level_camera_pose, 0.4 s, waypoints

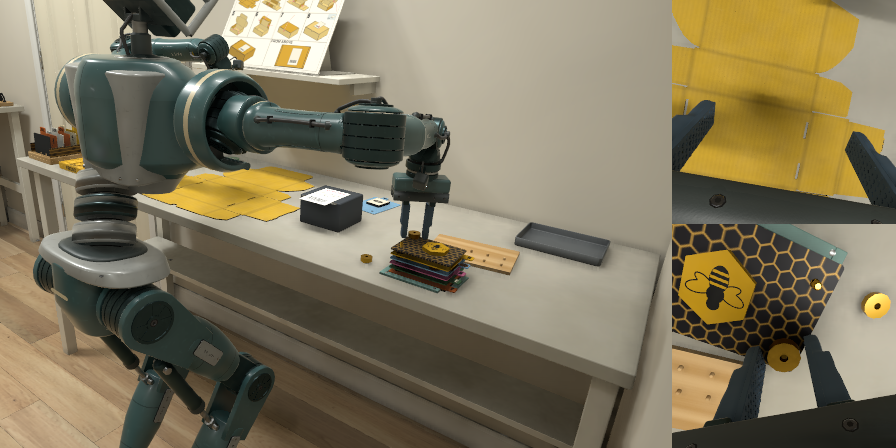R 184 378 977, -1 100 0, -100 -1 -3, 34. L -261 245 1406, 22 92 31, 81 0 -58, 110. Base. Camera 1251, 2 35 94, 100 -5 0
R546595494499600500400499497034 L435561601522592531581500442110 B500500500

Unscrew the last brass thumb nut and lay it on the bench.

R546595494499600499400499508034
